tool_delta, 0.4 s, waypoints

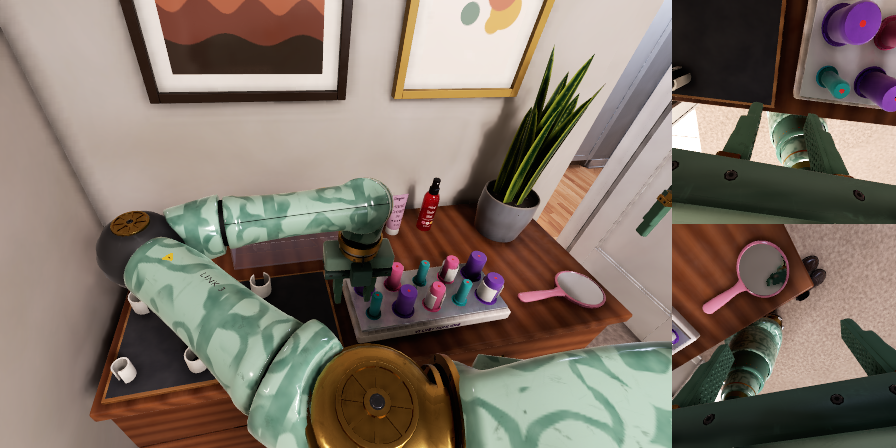R 684 388 483, 0 100 0, 99 0 -10, 110. L 59 494 388, 0 100 1, 99 0 12, 43. Base. Camera 638, 4 64 77, 100 -6 0

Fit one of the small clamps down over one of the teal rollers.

R500500500500500500500 L475347517501499519500 B500500500
